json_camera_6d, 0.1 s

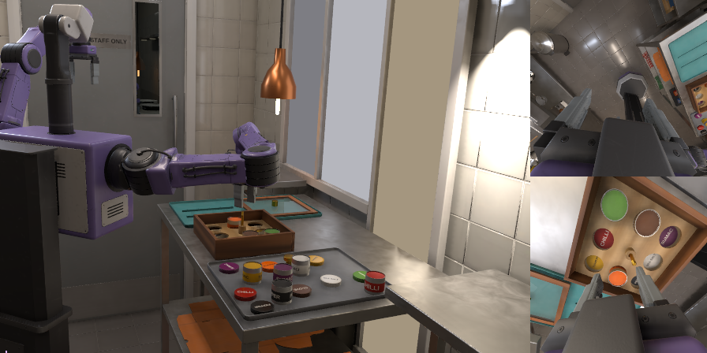R -64 79 1594, -4 97 23, -53 18 -83, 61. L -658 -348 1793, -4 97 22, 93 12 -34, 94. Base. Camera 561, 4 -97 -22
{"right": {"position": [-0.064, 0.079, 1.594], "rotation": [0.845, 0.158, -0.511, -0.533, 0.177, -0.827], "gripper": 0.061}, "left": {"position": [-0.658, -0.348, 1.793], "rotation": [0.357, -0.194, 0.914, 0.933, 0.117, -0.340], "gripper": 0.094}, "base": [0.000, 0.000, 0.000]}

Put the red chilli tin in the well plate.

{"right": {"position": [-0.019, 0.087, 1.546], "rotation": [0.845, 0.157, -0.511, -0.533, 0.168, -0.829], "gripper": 0.064}, "left": {"position": [-0.658, -0.348, 1.793], "rotation": [0.357, -0.195, 0.914, 0.933, 0.118, -0.339], "gripper": 0.094}, "base": [0.000, 0.000, 0.000]}
